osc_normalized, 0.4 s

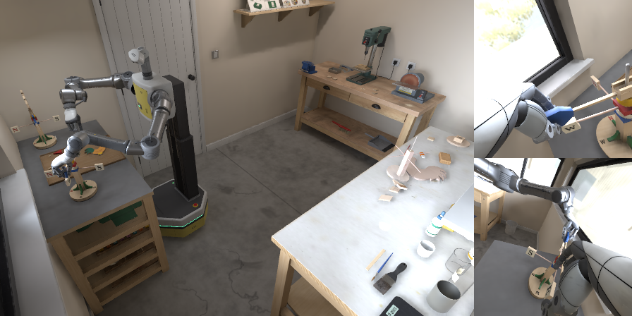R 561 27 1186, -6 12 -99, 46 89 7, 42, tips 12 11 130, 16 90 131, 7 47 80, -11 44 71. L 735 316 1130, 1 -13 -99, -97 25 -4, 7, tips 17 -40 135, 25 -63 135, 7 -62 135, -11 -47 60. Base. Camera 796 1778 2081, -53 -61 -59, -76 65 0

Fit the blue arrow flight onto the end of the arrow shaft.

[0.000, 0.000, 0.000, 0.000, 0.000, 0.000, 0.19, 0.000, 0.000, 0.000, 0.000, 0.000, 0.000, 0.000, 0.000, 0.000, 0.000, 0.000, 0.000, 0.003, -0.012, -0.013, 0.000, 0.000, 0.000, 1.00, 0.000, 0.000, 0.000, 0.000, 0.000, 0.000, 0.000, 0.000, 0.000, 0.000, 0.000, 0.000, 0.000, 0.000, 0.000]
